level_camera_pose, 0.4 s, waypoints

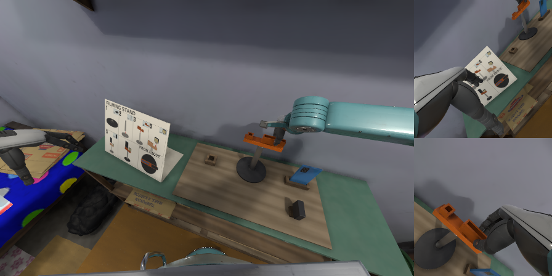R 264 386 358, 5 100 1, 37 -2 93, 19, tips 15 30 124, 20 63 126, 3 64 125. L -413 319 209, 1 100 0, -46 0 -89, 96, tips 15 12 123, 21 -106 124, 4 -106 125. Base. Camera 641, 0 73 69, 100 0 0
R566596340505600501537498593019t500500500i500500500m500500500 L397580302501600500454500411096t500500500i500500500m500500500 B500500500

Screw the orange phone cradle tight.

R566596340504600501537498593027t500497500i501504500m500504500
